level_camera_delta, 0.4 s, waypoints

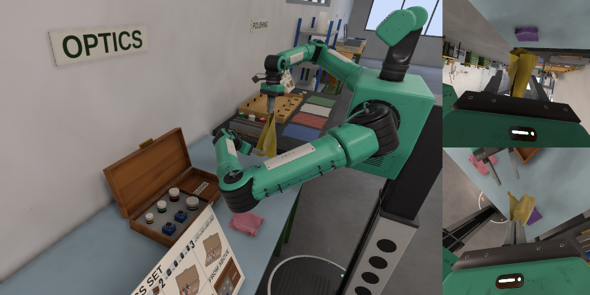R 253 431 1164, 3 99 -13, -54 13 83, 2. L 182 590 1077, 69 46 56, -63 0 78, 60. Base. Camera 829, 3 48 88, 100 -6 0

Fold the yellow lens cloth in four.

R500500500500500500498 L527509501500480500500 B500500500
